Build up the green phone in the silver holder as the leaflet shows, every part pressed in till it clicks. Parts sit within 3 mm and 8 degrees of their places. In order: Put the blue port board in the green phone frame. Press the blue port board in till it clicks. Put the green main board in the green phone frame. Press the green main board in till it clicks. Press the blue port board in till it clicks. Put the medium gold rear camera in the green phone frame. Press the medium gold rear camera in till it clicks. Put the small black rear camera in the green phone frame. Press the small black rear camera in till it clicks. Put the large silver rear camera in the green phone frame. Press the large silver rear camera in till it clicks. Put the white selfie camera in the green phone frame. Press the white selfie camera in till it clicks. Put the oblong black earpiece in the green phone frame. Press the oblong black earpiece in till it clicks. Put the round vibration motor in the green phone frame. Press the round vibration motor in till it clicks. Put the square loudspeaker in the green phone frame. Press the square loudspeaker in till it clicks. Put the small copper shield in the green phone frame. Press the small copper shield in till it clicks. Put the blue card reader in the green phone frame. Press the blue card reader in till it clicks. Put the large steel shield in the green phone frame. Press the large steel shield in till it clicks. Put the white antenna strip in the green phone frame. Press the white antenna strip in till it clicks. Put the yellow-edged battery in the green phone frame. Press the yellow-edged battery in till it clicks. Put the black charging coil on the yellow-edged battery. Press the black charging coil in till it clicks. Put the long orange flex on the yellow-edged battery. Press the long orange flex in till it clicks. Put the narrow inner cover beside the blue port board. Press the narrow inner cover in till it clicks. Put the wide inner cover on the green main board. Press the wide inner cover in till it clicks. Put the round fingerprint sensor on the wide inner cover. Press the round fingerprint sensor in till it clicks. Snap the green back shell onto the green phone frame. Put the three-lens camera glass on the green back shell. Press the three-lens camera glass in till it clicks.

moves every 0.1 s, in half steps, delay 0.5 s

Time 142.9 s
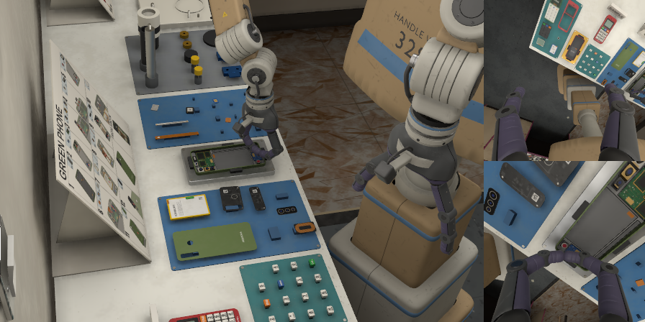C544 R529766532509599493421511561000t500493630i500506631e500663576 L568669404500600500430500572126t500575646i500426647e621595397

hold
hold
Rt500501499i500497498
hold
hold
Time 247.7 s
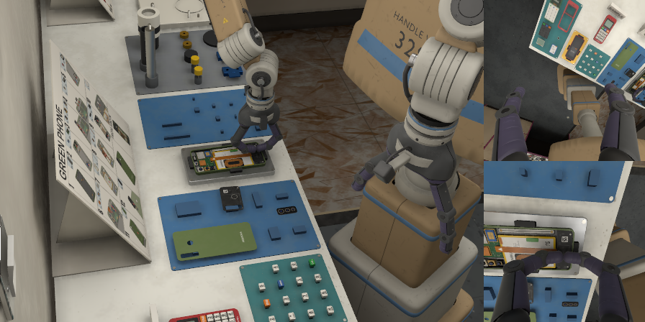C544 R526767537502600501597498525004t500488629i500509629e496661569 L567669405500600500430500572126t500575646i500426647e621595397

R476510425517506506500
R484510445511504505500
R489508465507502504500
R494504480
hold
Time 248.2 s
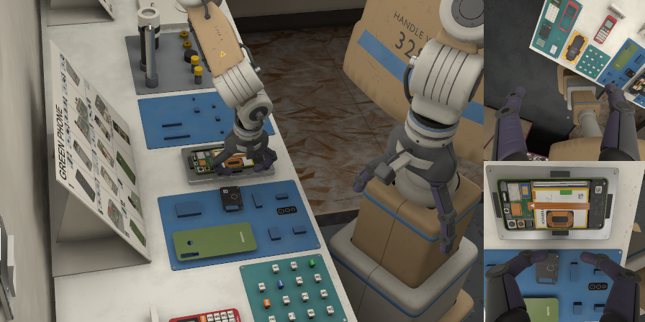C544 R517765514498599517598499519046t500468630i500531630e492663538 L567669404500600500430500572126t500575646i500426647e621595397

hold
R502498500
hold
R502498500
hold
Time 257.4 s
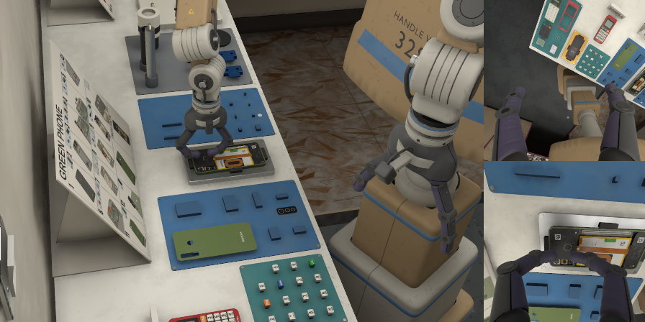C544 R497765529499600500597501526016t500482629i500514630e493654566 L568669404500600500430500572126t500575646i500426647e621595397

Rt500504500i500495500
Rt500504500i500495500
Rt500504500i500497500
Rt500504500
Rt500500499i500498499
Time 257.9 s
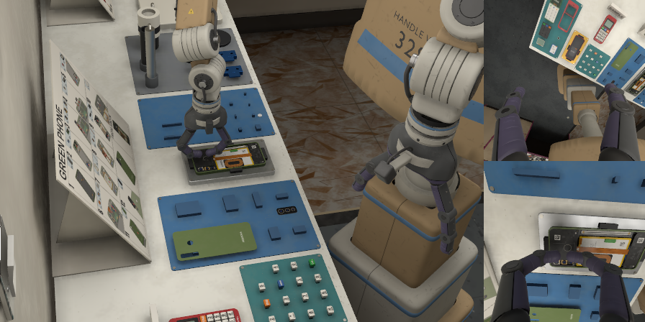C544 R497765529499600500597501525007t500487630i500510631e493654566 L568669404500600500430500572126t500575646i500426647e621595397

Rt500501498i500495497
hold
Rt500502499
hold
hold
R502506500
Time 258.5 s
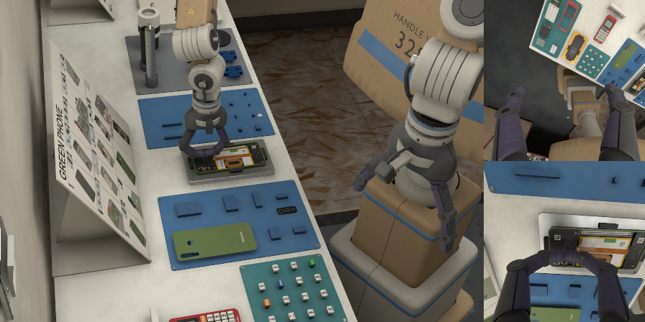C544 R497765529499600500597501525000t500492630i500506631e493654566 L568669404500600500430500572126t500575646i500426647e621595397

R502516500500500498500
R502516498
R502510498
R502508500i500497498
R502510502t500503499i500495498
R502514502t500503499i500494498
R502516502
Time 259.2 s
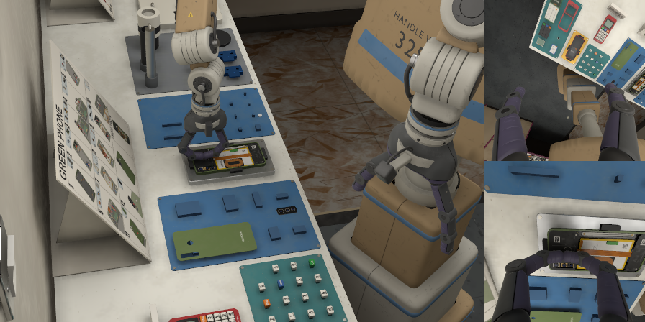C544 R497768529500600500597500525000t500491630i500504631e493655565 L568669404500600500430500572126t500575646i500426647e621595397

R502518502
R502520502
hold
hold
R503508503i500495500
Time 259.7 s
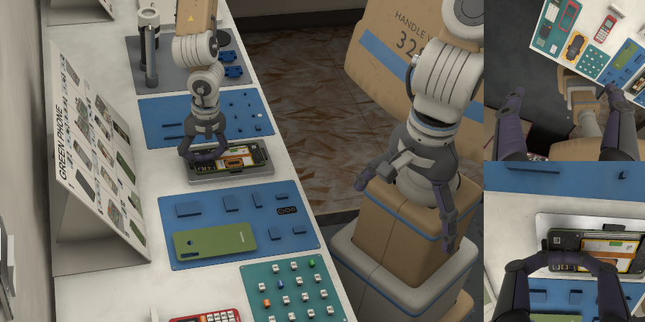C544 R497769529500600500597500526000t500492628i500504629e493656564 L568669404500600500430500572126t500575646i500426647e621595397

R503500503t500500502i500499501
R502488502t500496502i500505502
R505476507500502500500t500493502i500510502
R518472522500514500500
R532476542500526500500
R547484564500540500500
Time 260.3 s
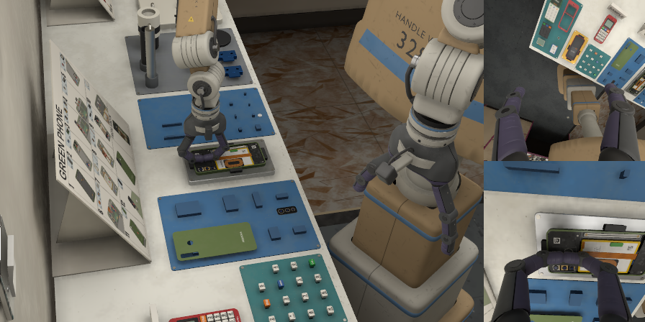C544 R497770529500600500597500525000t500492628i500504628e493657564 L568669404500600500430500572126t500575646i500426647e621595397

R559486583500552500500
R567490593500560500500i500501500
R570496598500564500500
R570502598500564500500
R570506598500564500500
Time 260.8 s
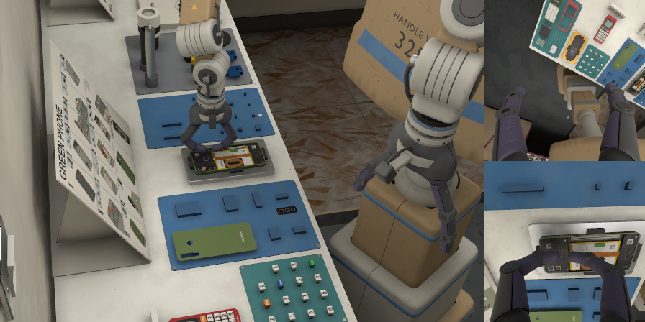C544 R501765535500600500599500513012t500485630i500513630e495654570 L568669404500600500430500572126t500575646i500426647e621595397

R564508590500558500500
R553510575500548500500
R540510558500536500500
R528508541498526500500
R521506525498518500500
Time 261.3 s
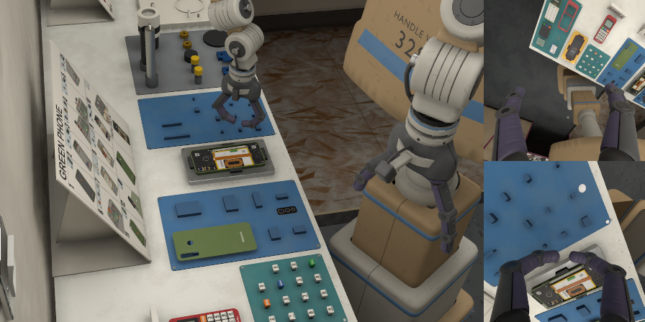C544 R518765559500600500591500459013t500485630i500514630e505649589 L568669405500600500430500572126t500575646i500426647e621595397

R513504515500510500500
R507500506
hold
hold
hold
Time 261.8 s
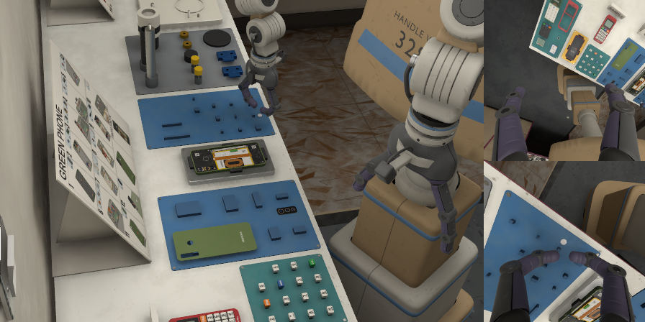C544 R529768575501600500571500429013t500485630i500514630e510647594 L568669404500600500430500572126t500575646i500426647e621595397

hold
R502510498500500502500
R502522498
R502524498
R502520498
R502512498e502514498
R502504500
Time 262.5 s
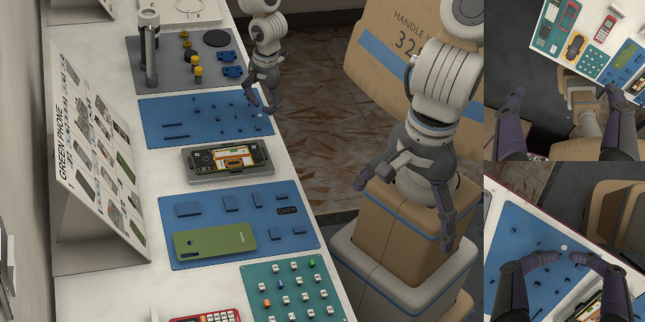C544 R530768576501600500569500428013t500485630i500514630e510647594 L568669404500600500430500572126t500575646i500426647e621595397

hold
hold
Rt500505501i500496501
hold
Ri500495500
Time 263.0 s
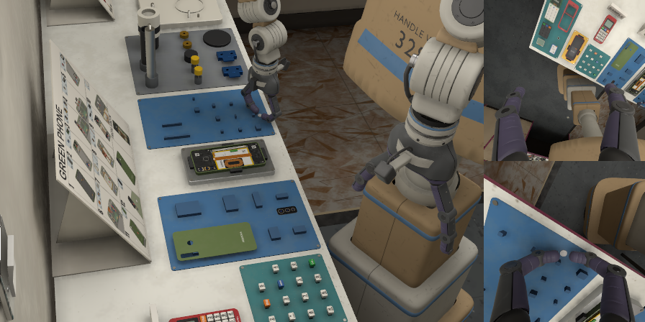C544 R529774576500600500569500428013t500485630i500514630e508653591 L567669404500600500430500572126t500575646i500426647e621595397

Rt500503500i500495500
Rt500500499i500498499
Rt500502498i500495497
hold
R502500500t500503498i500495497
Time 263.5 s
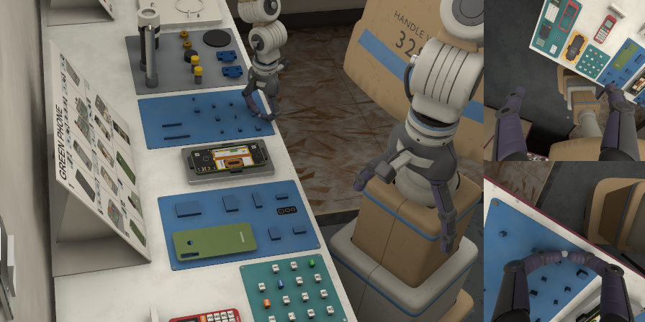C544 R530774576500600500569500428006t500489630i500512631e508653592 L568669404500600500430500572126t500575646i500426647e621595397

hold
hold
R502492500
R502482500
R502468498
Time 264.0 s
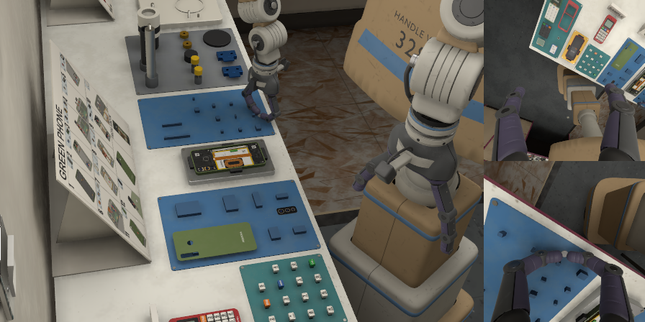C544 R530774576500600500569500428005t500489630i500511630e508653592 L568669404500600500430500572126t500575646i500426647e621595397

R501460496
R490464481
R476474462
R461482438500498500500
R448484419
R442486409
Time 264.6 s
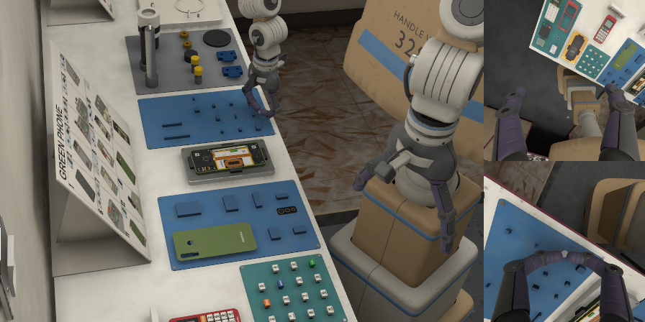C544 R529770576500600500569500428005t500489630i500511630e509650593 L567669405500600500430500572126t500575646i500426647e621595397

R439490406
R437496404500498500500
R439502406
R445504416e462530430
R455506428e468524433
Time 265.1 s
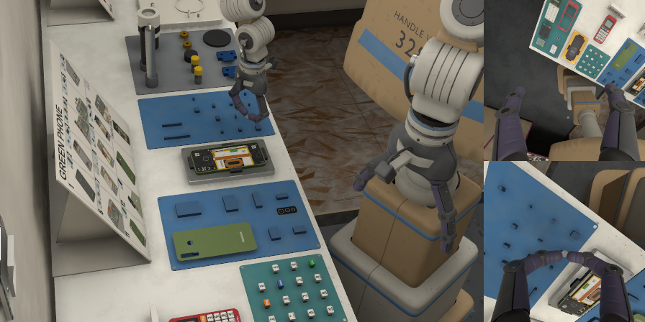C544 R520764562500600499570500428005t500489630i500511630e508647593 L567669404500600500430500572126t500575646i500426647e621595397

R467506446e479520448
R476508460
R487504477
R493502486
hold
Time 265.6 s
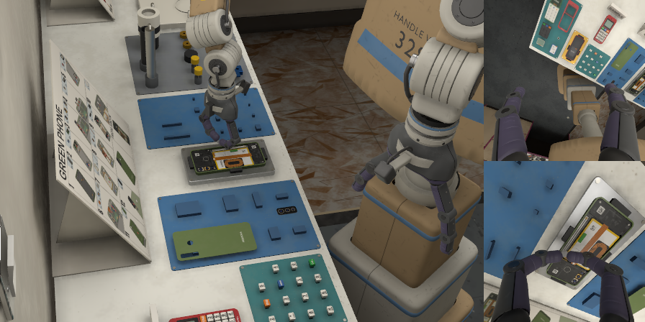C544 R503765538500600499570499429005t500489630i500511630e499655579 L567669404500600500430500572126t500575646i500426647e621595397

hold
hold
hold
hold
hold
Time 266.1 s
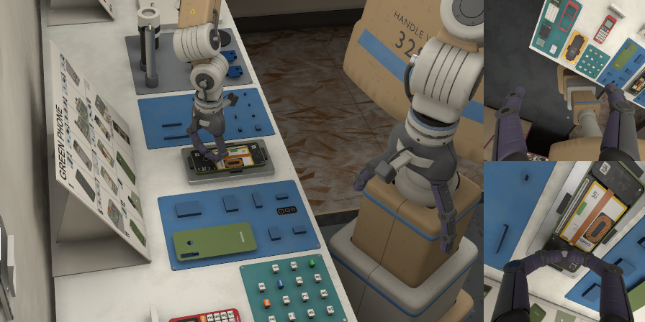C544 R498767530500600499570500429005t500489630i500511630e496659571 L568669404500600500430500572126t500575646i500426647e621595397

hold
R502502500500498500500
R500508500
R500508500
hold
R504500501
R504500501t500502499i500496499
Rt500501500i500499500
Rt500499500i500501500
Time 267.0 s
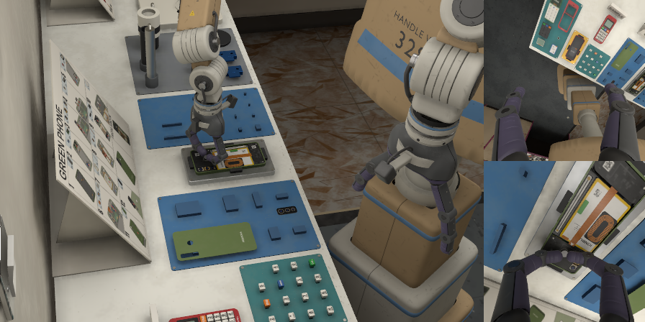C544 R498768530500600499571499429005t500489630i500511630e496659570 L568669404500600500430500572126t500575646i500426647e621595397

Rt500497500i500503500
hold
Rt500497500
hold
Ri500501500
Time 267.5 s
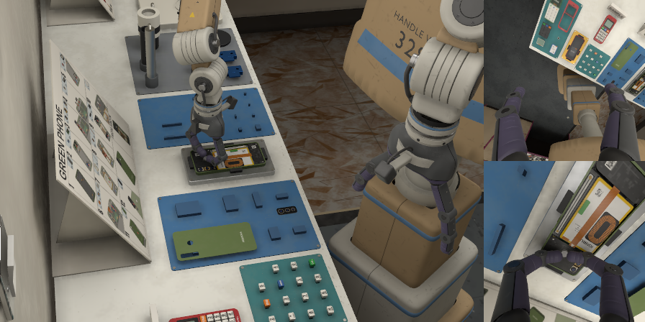C544 R498769530500600499571500429006t500489630i500511631e496660570 L568669404500600500430500572126t500575646i500426647e621595397

hold
R502492500
R502488500
R502484500
R502482498t500505500i500495500
R499484494502500500500
R498488491t500505500i500495500
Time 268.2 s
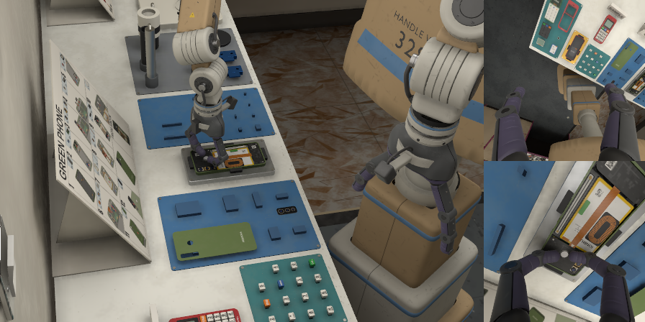C544 R498769530500600499571500429013t500485630i500514631e496660570 L568669404500600500430500572126t500575646i500426647e621595397

R498492491t500503500i500495500
R499496494t500503500i500495500
Rt500503500i500495500
Rt500504500
Rt500501499i500497498
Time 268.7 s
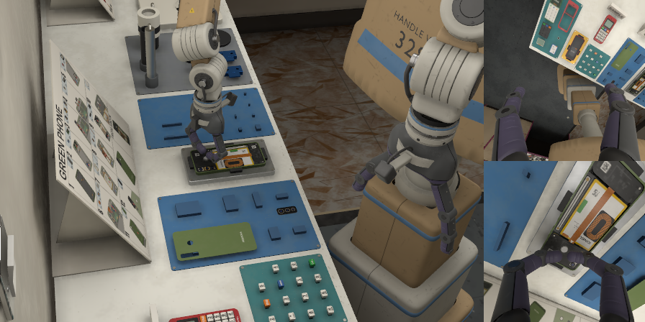C544 R497766530500600500571500429005t500489630i500511631e496658570 L568669404500600500430500572126t500575646i500426647e621595397

R502496500t500502498i500496497
Ri500495497
Rt500502499
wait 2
R507506506
R510514510
R508516510t500501499i500497498
R505510503
R504508501
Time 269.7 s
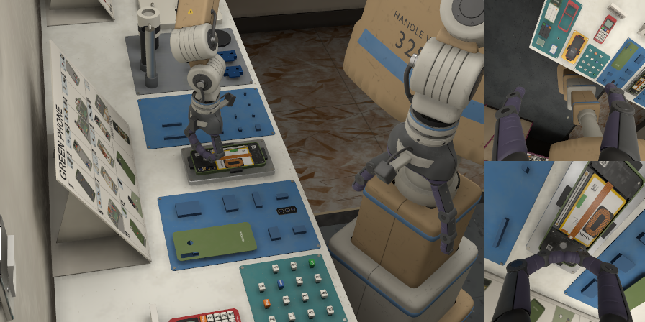C544 R497765528500600500571500429000t500493630i500506631e495658569 L568669404500600500430500572126t500575646i500426647e621595397

R504510501t500502499i500496498
R504512501t500503499i500495498
R504514501t500504499
Rt500504500i500495499
hold
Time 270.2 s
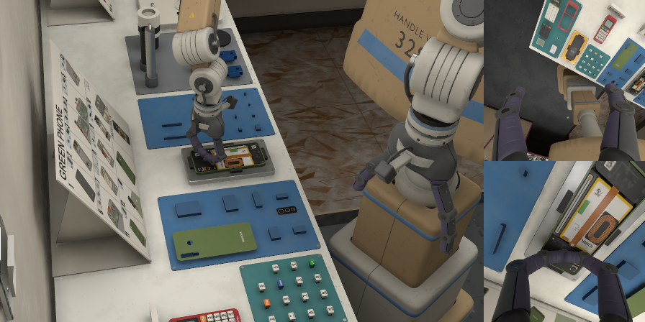C544 R498769530500600500571500429000t500492629i500505630e496660569 L568669404500600500430500572126t500575646i500426647e621595397

hold
R504504501t500502501i500496500
R504498501t500499502i500502502
R504486501t500494502i500508502
R505476497t500493502i500509502
R506472475500506502500t500483501i500519501
R509476451500514500500t500478503i500528508
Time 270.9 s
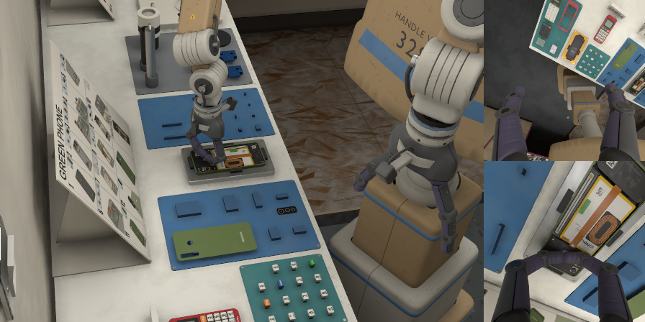C544 R498769530500600500571500429000t500492628i500505628e496660569 L568669404500600500430500572126t500575646i500426647e621595397

R514480421500522500500t500478509i500526511
R514482401500526500500t500483510
R517486387500530500500
R516490385500532500500e492518388
R518494381500532500500e502518382
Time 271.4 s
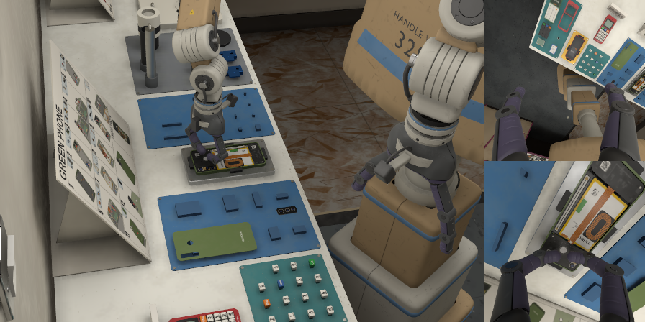C544 R498766528500600500570500428014t500484630i500514631e496659569 L567669405500600500430500572126t500575646i500426647e621595397

R518498383500532500500
R517504395500528500500
R514506409500524502500
R511506433500520502500
R509504453500514502500
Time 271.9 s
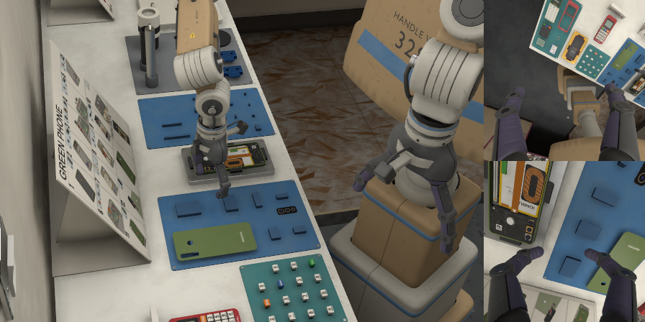C544 R501763503500600500550500414064t500459641i500540641e492664548 L567669404500600500430500572126t500575646i500426647e621595397

R507504471500508500500
R504502482
R503500495498502500500
hold
hold
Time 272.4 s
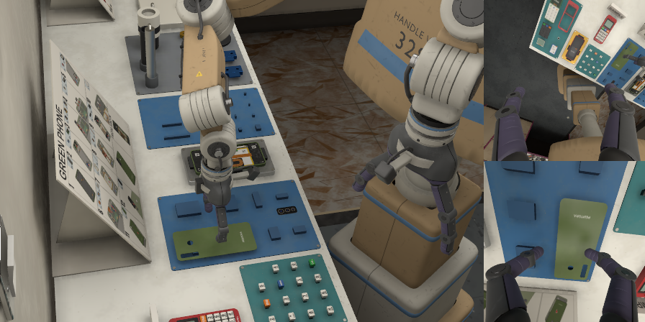C544 R504764477500600500528500404065t500459641i500540641e497669523 L568669404500600500430500572126t500575646i500426647e621595397

R502498500
hold
hold
hold
hold
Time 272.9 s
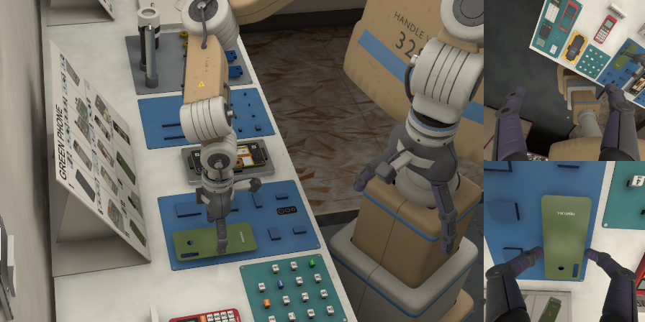C544 R505765472500600500524500403065t500459641i500540641e499670519 L568669404500600500430500572126t500575646i500426647e621595397

hold
R502496502
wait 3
R502504502
R502510502
R503512503
R502512502502500502500
R502508500
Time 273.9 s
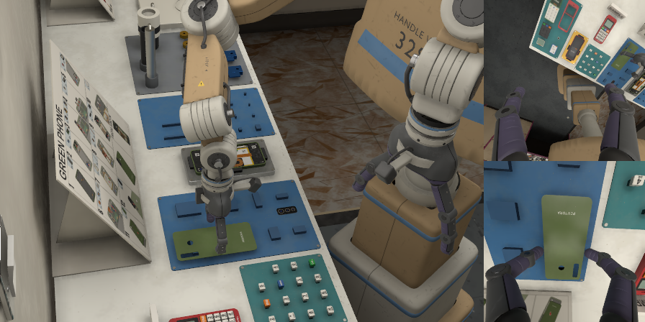C544 R505765472500600500524500403065t500459641i500540641e499670519 L568669404500600500430500572126t500575646i500426647e621595397

R502504500t500502497i500498497
R504502501t500503500i500496500
R504502501t500506500i500492500
R502502500t500506500i500492500
R502502502500500500500t500506499i500491499
